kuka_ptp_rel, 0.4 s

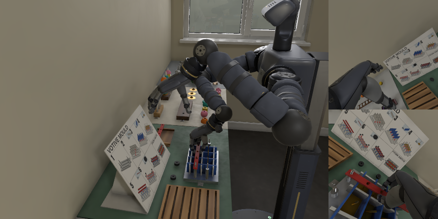R joints 71 -1 -110 109 33 -97 118, 369 97 83, 1 0 -100, 100 -1 1, 5, tips 16 32 124, 16 60 125, 7 45 63, -10 43 56, -22 42 51. L joints 91 85 -58 116 86 -88 30, 450 400 426, 0 0 -100, -100 0 0, 96, tips 15 12 123, 21 -106 124, 4 -106 125, -13 -107 122, -28 -104 102. Torso joints 754. Base. Camera 319 1250 813, 16 -90 -41, -98 -17 -1

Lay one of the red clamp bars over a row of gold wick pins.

R: PTP_REL {A1 -0.45, A2 -0.05, A3 -0.48, A4 -0.78, A5 -0.20, A6 0.66, A7 -0.57}
R: GRIP(0.0)
R: SET_thumb({thumb_x -1.1, thumb_y -9.9, thumb_z 3.0})
R: SET_index({index_x -1.3, index_y 9.1, index_z 3.2})
